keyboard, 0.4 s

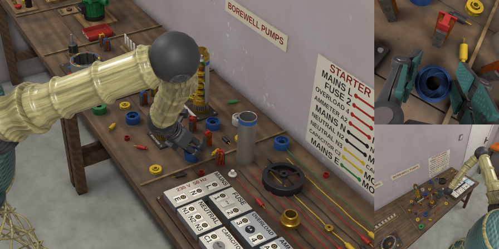R 14 1206 1506, 44 79 43, 70 0 -71, 51. Base. Camera 1248, 0 59 80, 100 1 0

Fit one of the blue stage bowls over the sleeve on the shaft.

> r43 x10
